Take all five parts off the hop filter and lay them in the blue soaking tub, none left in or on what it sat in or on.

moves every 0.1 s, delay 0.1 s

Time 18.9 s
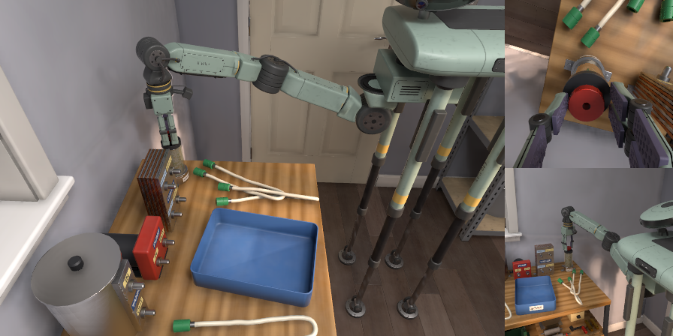C542 R437653458500600500522500402046e513623494

R500501501500525500500
R500502500500548500500
R500501500500562500500
R500501500500564500500
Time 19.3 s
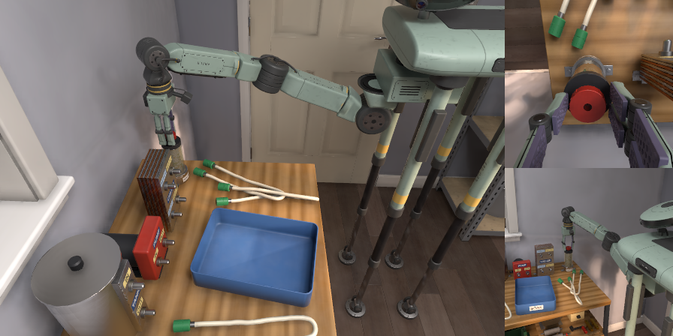C542 R437653459501600500477500403046e513623495

R500500500500562500500
R500500500500564500500
R500499500500564500500
R500500500500564501500
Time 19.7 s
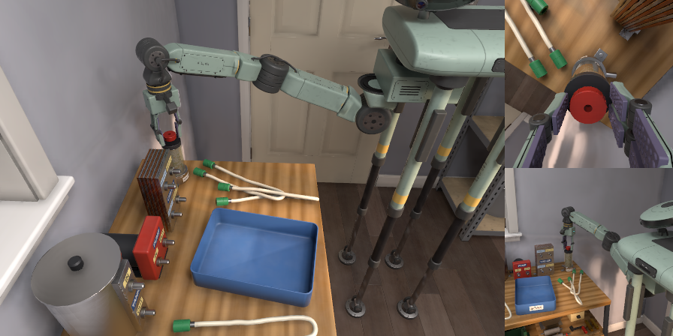C542 R437653459501600500410501456046e513623494

R500500500500564501500
R500500500500565500500
R500500500499563500500
R500500500499563500500
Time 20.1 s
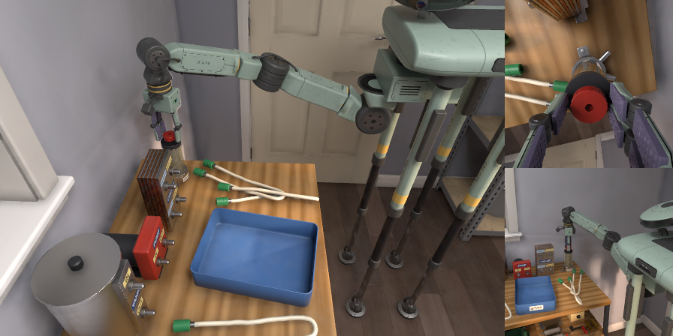C542 R437653459500600500410500544046e514622495

R500500501500563500500
R500500500500564500500
R500500499500563500500
R500500500500564500500
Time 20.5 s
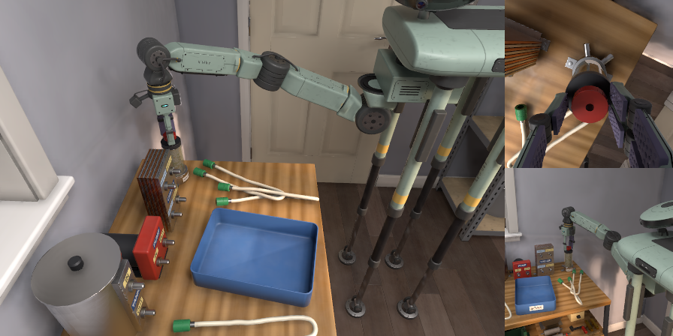C542 R437653459500600500477500597046e514622496

R500500500500564500500
R500500500500563500500
R500499500500563500500
R500500500500564500500
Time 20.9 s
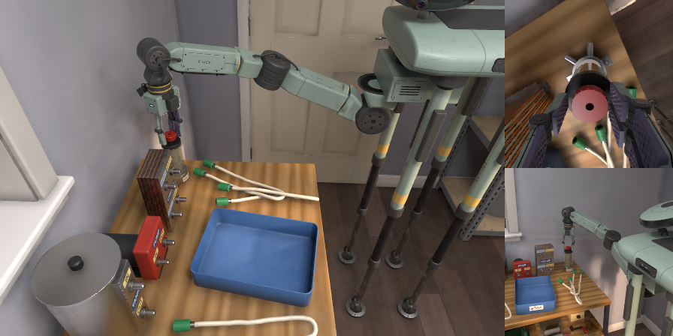C542 R437653459500600500563500578046e514621496

R500500500500563501500
R500500500500561501479
R500500500500539500500
R500500500500516500500
